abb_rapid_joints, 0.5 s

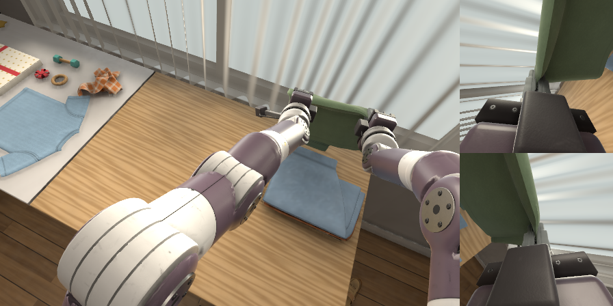R joints -9 69 -9 80 8 -31 -96, 770 -99 310, 94 7 -34, 34 3 94, 8. L joints -12 43 64 16 -128 20 46, 756 97 308, 94 7 -34, -34 -3 -94, 8. Torso joints 825. Base. Camera 154 78 847, 52 19 -83, 41 -91 5
T_ROB_R: MoveAbsJ [-8.6,69.1,-9.0,80.2,8.3,-30.9,-96.0], vmax, fine, tool0;
T_ROB_R: g_MoveTo 8.1;
T_ROB_L: MoveAbsJ [-12.5,42.6,64.4,16.2,-128.0,20.0,45.7], vmax, fine, tool0;
T_ROB_L: g_MoveTo 7.5;
Set_torso [825.3];
Set_base [0.0,0.0,0.0];

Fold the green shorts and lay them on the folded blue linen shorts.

T_ROB_R: MoveAbsJ [-6.5,71.7,-9.0,76.7,10.3,-31.2,-97.5], vmax, fine, tool0;
T_ROB_R: g_MoveTo 4.2;
T_ROB_L: MoveAbsJ [-13.7,52.7,55.3,12.2,-128.3,17.5,44.6], vmax, fine, tool0;
T_ROB_L: g_MoveTo 4.8;
Set_base [0.1,-0.1,0.0];
